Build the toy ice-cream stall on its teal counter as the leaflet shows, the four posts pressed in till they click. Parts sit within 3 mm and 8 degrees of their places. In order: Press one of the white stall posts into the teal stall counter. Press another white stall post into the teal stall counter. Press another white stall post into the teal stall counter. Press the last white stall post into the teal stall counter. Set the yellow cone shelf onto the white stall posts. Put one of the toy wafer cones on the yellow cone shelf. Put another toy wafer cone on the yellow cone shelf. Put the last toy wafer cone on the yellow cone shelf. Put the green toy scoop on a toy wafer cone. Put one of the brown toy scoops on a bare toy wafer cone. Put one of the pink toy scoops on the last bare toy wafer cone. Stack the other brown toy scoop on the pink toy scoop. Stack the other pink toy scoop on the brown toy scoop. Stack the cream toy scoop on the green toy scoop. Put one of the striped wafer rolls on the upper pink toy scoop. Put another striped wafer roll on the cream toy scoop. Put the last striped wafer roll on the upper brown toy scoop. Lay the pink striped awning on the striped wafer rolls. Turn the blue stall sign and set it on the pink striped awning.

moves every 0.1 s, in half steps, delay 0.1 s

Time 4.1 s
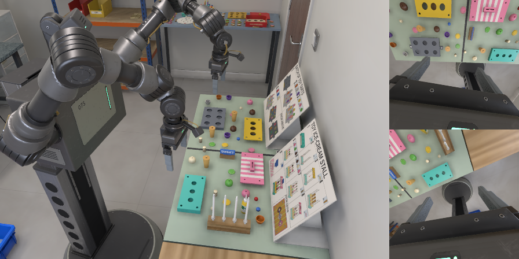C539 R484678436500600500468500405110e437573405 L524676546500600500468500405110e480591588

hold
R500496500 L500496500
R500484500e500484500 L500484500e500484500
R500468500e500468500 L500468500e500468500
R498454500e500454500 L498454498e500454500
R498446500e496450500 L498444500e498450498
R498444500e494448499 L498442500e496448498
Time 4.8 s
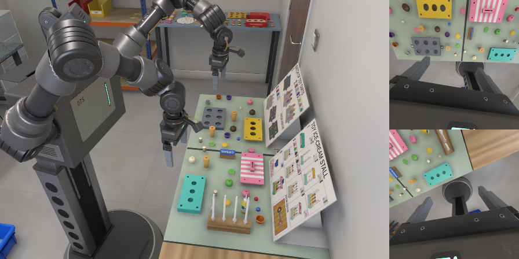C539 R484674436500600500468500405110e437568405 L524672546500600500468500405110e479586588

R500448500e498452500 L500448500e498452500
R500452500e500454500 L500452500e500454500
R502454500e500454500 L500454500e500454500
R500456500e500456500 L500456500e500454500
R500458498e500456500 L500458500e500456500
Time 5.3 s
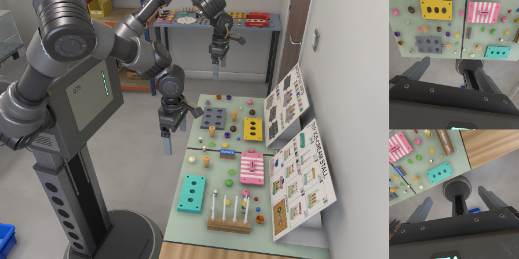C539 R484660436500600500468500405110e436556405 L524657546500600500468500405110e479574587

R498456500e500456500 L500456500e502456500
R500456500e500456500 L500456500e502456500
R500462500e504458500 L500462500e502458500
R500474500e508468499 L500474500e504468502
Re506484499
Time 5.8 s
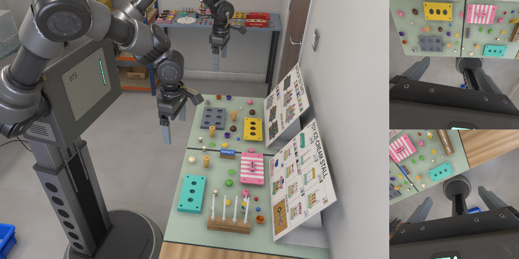C539 R484649436500600500468500405110e436546405 L524647546500600500468500405110e479563587

hold
hold
hold
hold
hold
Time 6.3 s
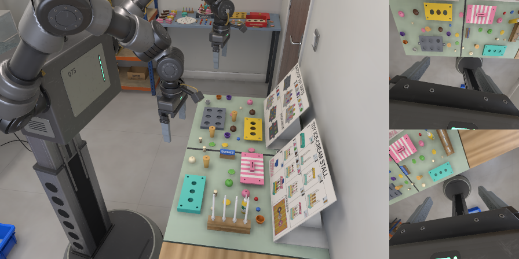C539 R484648436500600500468500405110e437544404 L524646546500600500468500405110e480561588

hold
L500498504
L499498512500498498500
L497496522498496498500
L496494532498494498500e479500524
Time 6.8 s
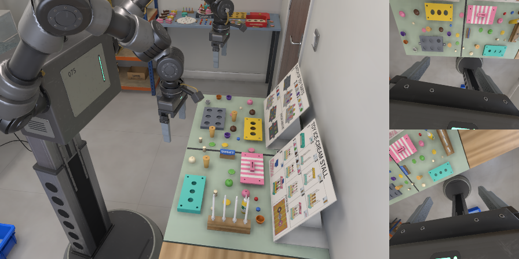C539 R484648436500600500468500405110e437544404 L524646548501600500468500405110e479561588

L497492540496494498500e475498527
L495494546496494498500e470500533
L492496549495492495500e465506540
L490500555495492495500e463510544
L487502559492492497500e458514549
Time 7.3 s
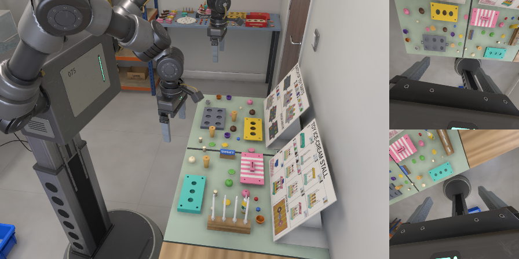C539 R484648436500600500468500405110e437544404 L523644558503600496474497403110e473562596

L483506560492492497500e456518551
L479512560490490497500e454526553
L477518556488492497500e453534555
L474526551486492498500e453542557
L473532545486494498500e455550555
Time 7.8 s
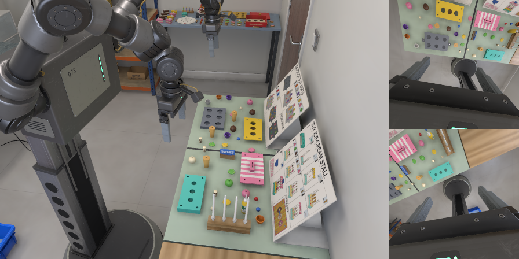C539 R484648436500600500468500405110e437544404 L519647573507599488480489403110e461568610

L472540535484496500500e460558552
L471548523482500500500e462566550
L471556509480502502500e466574546
L473562493478506501500e477582540
L477564477476510501500e486588533
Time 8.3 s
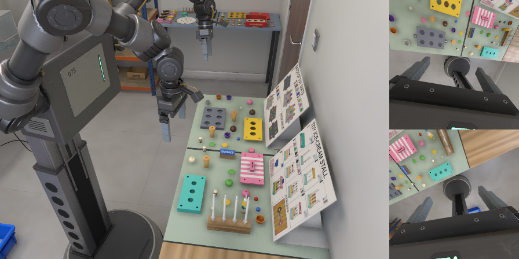C539 R484648436500600500468500405110e437544404 L512659579507596472482474405110e451583623

L480564461476514499500e495588524
L482564444476516499500e506594515
R500500498 L487562426476520499500e519596506
L488556410476526497500e532594498
L492550400478530497500e542588489
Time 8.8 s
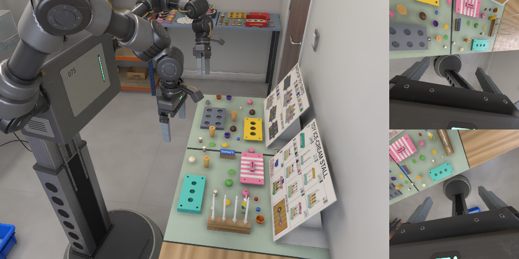C539 R484648437500600500468500405110e437544404 L507674566501588452469455416110e451605628

L493540390478534495500e553580478
L491532384481538494500e562566469
L490522378483540492500e567558460
L488512380487542490500e578540451
L485506384489544489500e583528443
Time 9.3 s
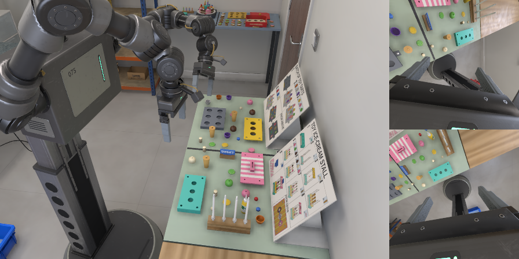C539 R484648436500600500468500405110e437544404 L505683542490580441446445436110e464624622

L485500389494546485500e582512439
L482498397496546483500e584498433
L481494407500546484500e579486431
L483492418504544482500e577472426
L484492432506542481500e569460430
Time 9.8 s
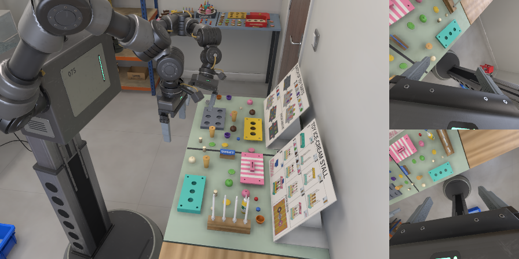C539 R484648436500600500468500405110e437543404 L501683513475579445419452468110e484626607

L486492444511540479500e563450429
L489492458512540479500e553440430
L494492469514538480500e548432433
L498490480516534480500e538426436
L503490488517530478500e528426437
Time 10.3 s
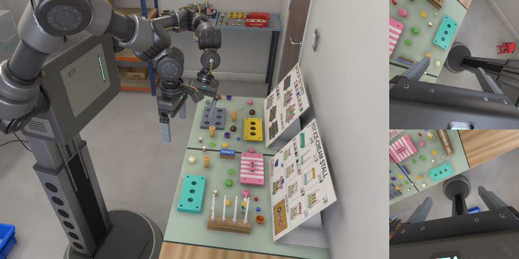C539 R484648436500600500468500405110e437544404 L498681502473587460406467492110e499614589

L508490499519528478500e521424444
L511488505519526478500e514424447
L515486512518522480500e508428453
L516486514518520482500e502428452
L520484518518516482500e497434457
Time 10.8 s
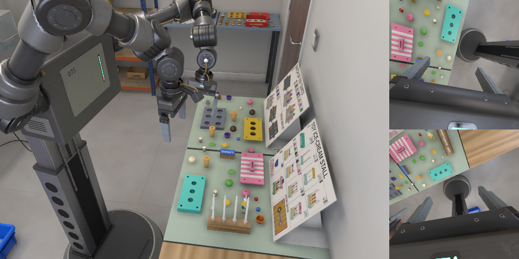C539 R484648436500600500468500405110e437543404 L500679502483596479402485511110e503596576

L520482518518514484500e494436461
L518482520516512486500e493448471
L518484520514510487500e491452473
L516486518512508487500e491460477
L514488516509506489500e491466477
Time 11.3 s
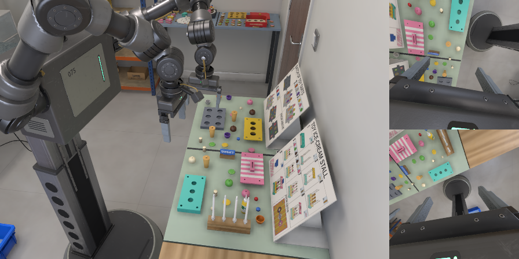C539 R484648436500600500468500405110e437543404 L506675507495600495402496522110e502581567

L511490511509506493500e494474485
L507492509e495482489
L504496504504502498500
hold
L500500500500500498500
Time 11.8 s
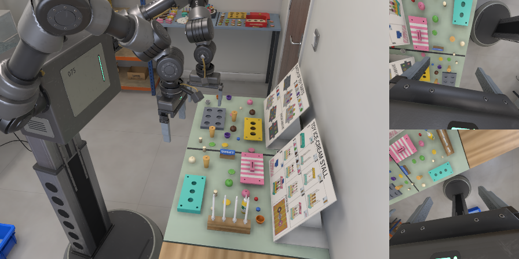C539 R484648436500600500468500405110e437543404 L508673509500600500403499525110e500575564

hold
hold
R498500496
R494500479500506500500
R487500456500512500500
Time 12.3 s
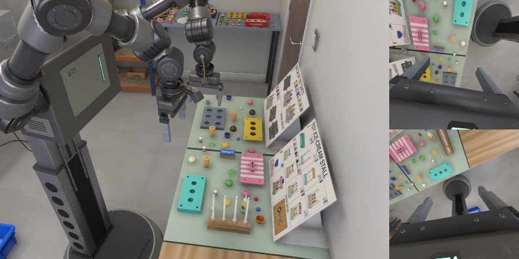C539 R484648436500600500468500405110e437543404 L508673509500600500403500525110e501575564

R478502427500518500500e482504429
R469504404500522500500e478514399
R458504392500526500500e472526374
R450504391500528500500e465528373
R444504397500530500500e456532378
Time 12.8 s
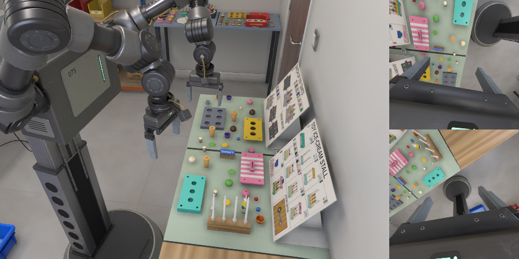C539 R477649416500600500452500412110e432546386 L508673509500600500403500525110e500575564

R439504400500530500500e447536385
R434504408498530502500e440540392
R435504418498528502500e441544402
R443504435498524502500e446534425
R459502455500518500500
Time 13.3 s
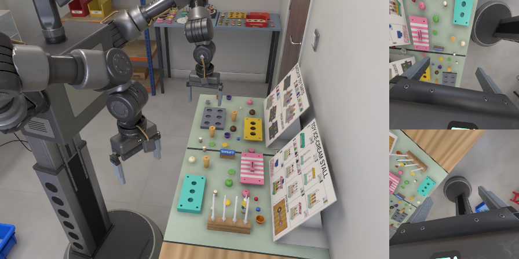C539 R462650393500600500432500427110e419555357 L508673509500600500403500525110e500575564

R478500477
hold
hold
hold
hold
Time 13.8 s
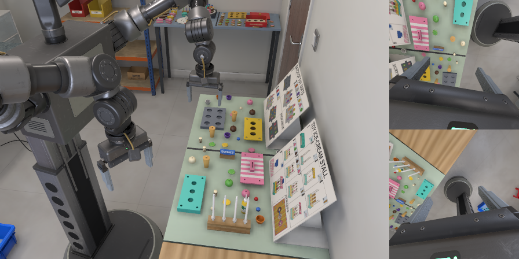C539 R458650389500600500428500431110e413558351 L508673510500600500403500525110e500575564

B500500496
B500500485
R498500500 B500500468
R496500498500502500500 L500498496 B500500451
B500500438
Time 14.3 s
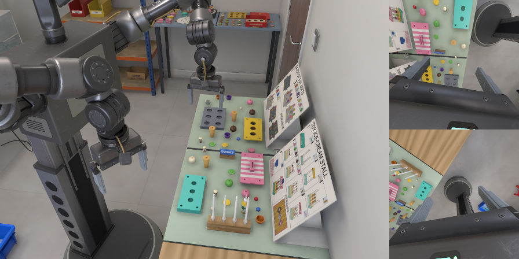C539 R452650385500600500424500435110e407558350 L509673502500600500405500531110e504575559

B500500431
R496500496 B500500428
L498500500 B500500431
B500500436
B500500448
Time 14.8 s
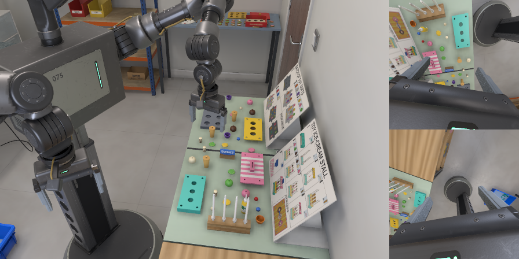C539 R425650370500600500410500457110e374558347 L509673469500600500415500553110e518575527

B500500462
R502500501 B500500478
R505500503 L501500504
hold
L504500505
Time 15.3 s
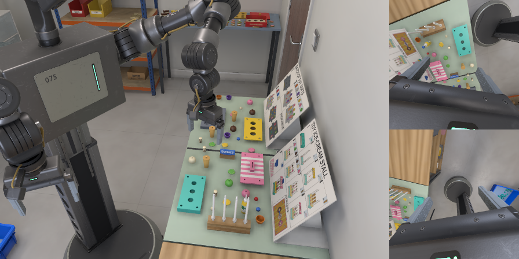C539 R414650366500600500406500466110e358558349 L507673457500600500421500561110e522575510

hold
hold
hold
hold
hold
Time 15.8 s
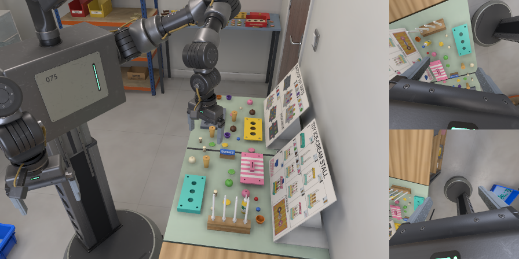C539 R414650366500600500406500466110e358558349 L508673457500600500421500561110e522575511

hold
L512510490500502500460
L526522476500504500460
L546540457500506500460
L558550443500510500460e514554456
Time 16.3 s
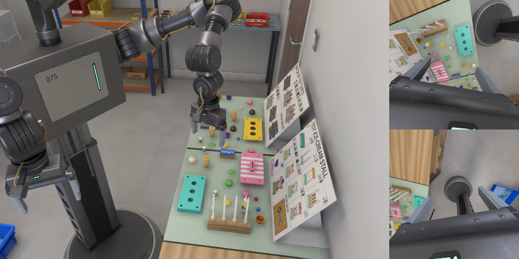C539 R414650367500600500406500465110e358558349 L511675455500600500422500562099e522577509

L567558437500510500460e514562448
L569560436500510500460e508560441
L569560438499510498461e498546436
L567560437499512498500e496554437
L566558435498512499500e496568435
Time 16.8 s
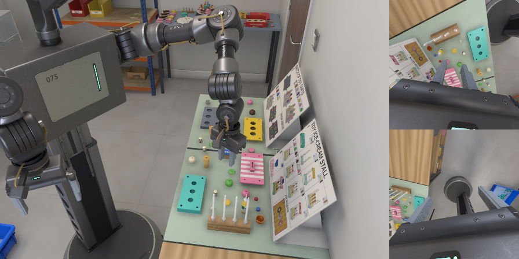C539 R415650367500600500406500465110e358558349 L527690440499600501427499569027e524590495

L569560436499510498500e488566429
L568560439499510498500e480568425
L560558443499510498500e477570430
L542552459
L526544476
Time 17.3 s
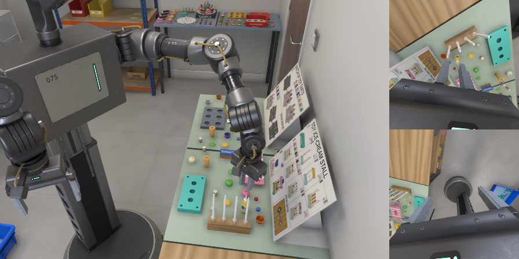C539 R414650366500600500406500466110e358558349 L542704425499600501433499575024e521606478

L512524490498502499500
L504510499
hold
L500500500
hold
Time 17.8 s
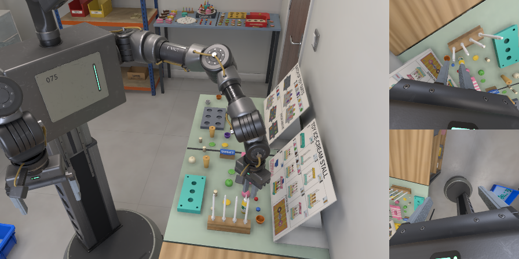C539 R414650367500600500406500465110e358558349 L545708423500600500434500575024e519612473

L499512498
L499532498
L499554498502498499500
L499570498
L499574498e485564484
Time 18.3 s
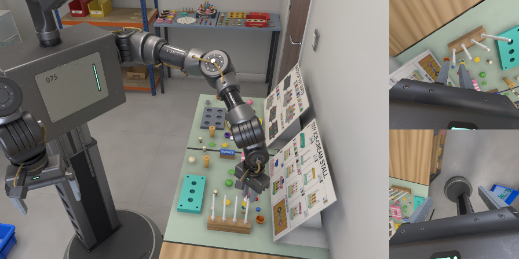C539 R414650367500600500406500466110e358558349 L544715422500600500434500575024e518617472

L500566500e486558489
L500544500
L500520500
L501504502
hold
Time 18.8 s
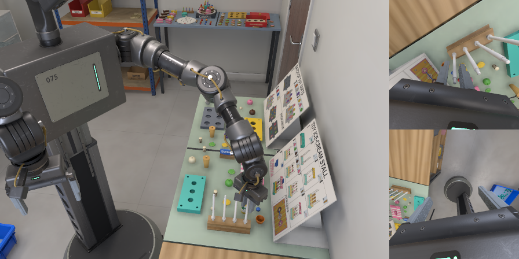C539 R414650366500600500406500466110e358558349 L545727422500600500434500575024e515628468

hold
L500500500500500500476
hold
hold
hold
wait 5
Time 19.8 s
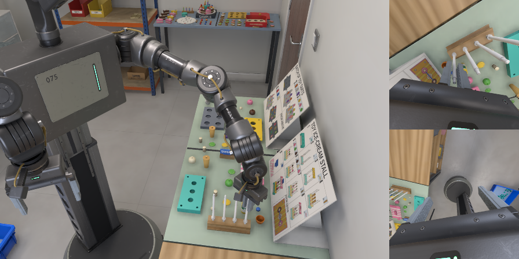C539 R414650366500600500406500465110e358558349 L544727422500600500434500575014e515628469

hold
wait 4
L500496500
L500476500
L500452500
L501418502
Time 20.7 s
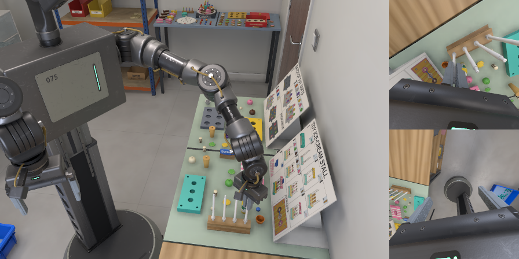C539 R414650366500600500406500465110e358558349 L544725422500600500434500575007e515627469

L499396502
L495380504
L490380509
L487380514
L484384517
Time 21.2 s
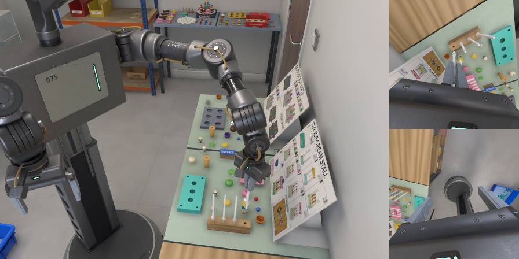C539 R414650366500600500406500465110e358558349 L543699423501600500434500575007e520609475

L478404523e506430536
L472430531e509444545
L458470543e516468556
L449506554500498500500e521486565
L439534568e522496569
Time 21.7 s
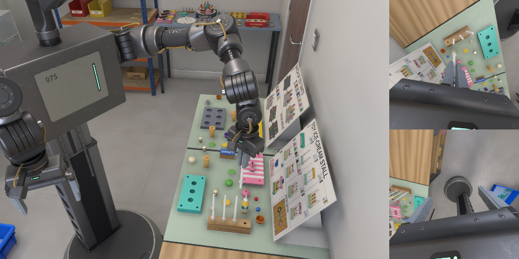C539 R414650366500600500406500465110e359558349 L536682431501600500434500575007e522594486

L430548575501498502500e522508569
L425556580501498502500e521520565
L425556578
L425556578501498502500
L427556578
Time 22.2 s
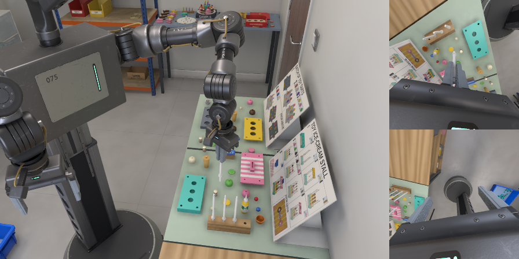C539 R414650367500600500406500465110e358558349 L519694449501600500432501574007e528597502

L427556578501498502500
L427556578500498500500
L425556578500498500500
L427554578500498500500
L428554575
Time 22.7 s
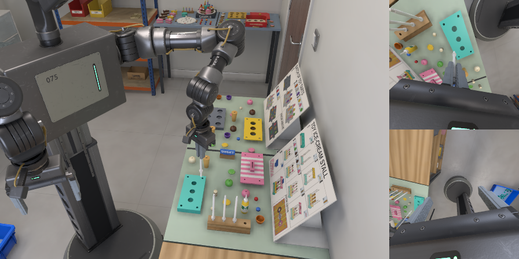C539 R414650366500600500406500466110e358558349 L502707469501600500431500572007e531608512

L433556572501498502500
L451552552
L470544532
L487526514
hold
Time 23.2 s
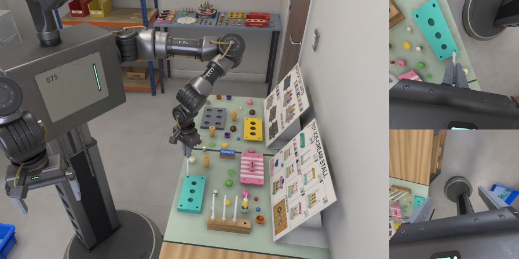C539 R414650367500600500406500466110e358558349 L490719481500600500430500572007e531621515

hold
L500500500
hold
L500504500
L500512500
L500518500
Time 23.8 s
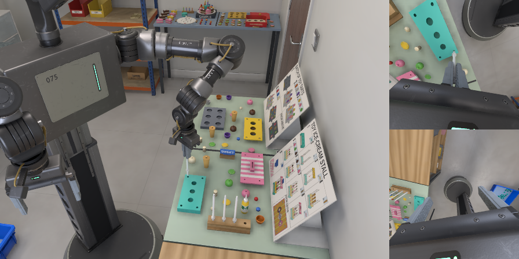C539 R414650366500600500406500465110e358558349 L489720482500600500430500572007e531622516

L500516500
L500512500
L500512500499500498500
L500510500
hold
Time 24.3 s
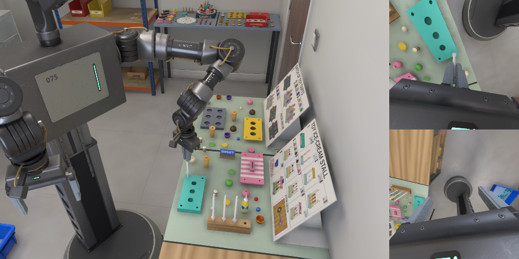C539 R414650366500600500406500465110e358558349 L489724482500600500430500572007e531625516

hold
hold
L500508500
L500514500
L500518500
L500516500
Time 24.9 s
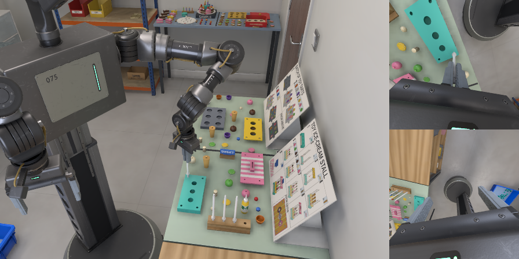C539 R414650366500600500406500465110e358558349 L489726482501600500430500572007e531627515

L500518500
L500522500
hold
L500520500
L500512500
L500504500
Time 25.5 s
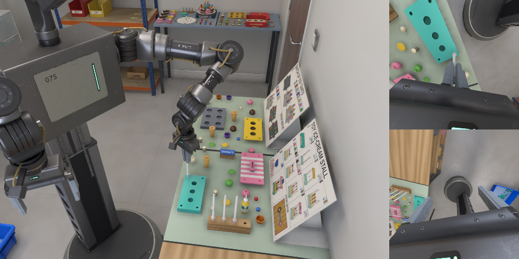C539 R414650367500600500406500465110e358558349 L489726482501600500430501572007e530627516

L500502500
hold
hold
hold
hold
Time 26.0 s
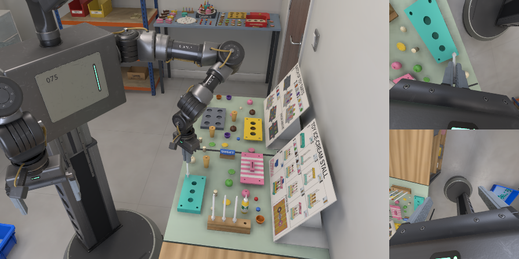C539 R414650366500600500406500466110e358558349 L489726482501600500430500572007e531627515

L500502500500500500517
hold
hold
hold
hold
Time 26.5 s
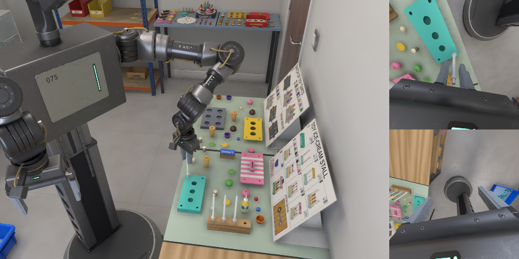C539 R414650366500600500406500466110e358558349 L489727482501600500430500572024e530627515

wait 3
L500488500
L500466500
L500438500e506446498
L500416500e506426498
Re502500499 L505414494e502420499
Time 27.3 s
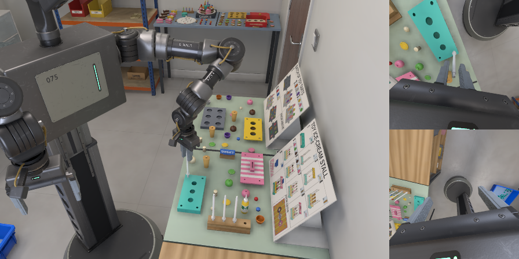C539 R414650366500600500406500465110e358558349 L489720482501600500430501572024e531623515

L513430482
L529456462
L549480440
L564494421501502502500
L570498411
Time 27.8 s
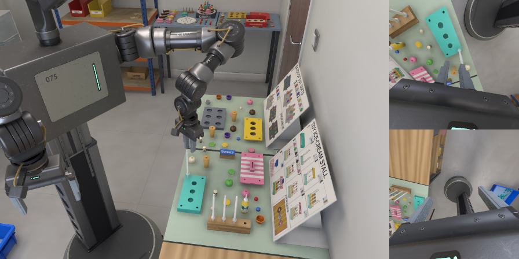C539 R414650367500600500406500465110e358558349 L494706475501600500430501572024e531609514

L573498406500504500500e495490454
L573498406e493490446
L573498408e489494441
L571498408498502499500e490498443
L573498408e485500436
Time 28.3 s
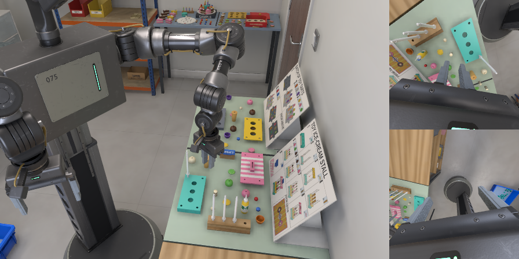C539 R414650366500600500406500465110e358558349 L512705453500600501432499573024e529607503

L573498408500502500500
L572502412500502500500
L567500414499504498500
L555510432
L538520453
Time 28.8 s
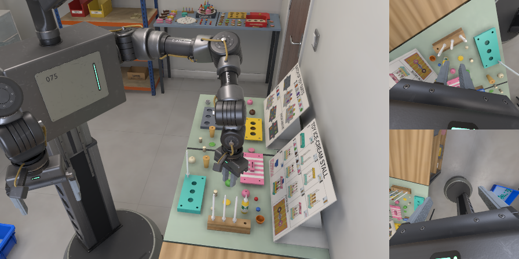C539 R414650366500600500406500465110e359557349 L529705431499600500434499575024e524608485

L520522477
L508514491
hold
hold
hold
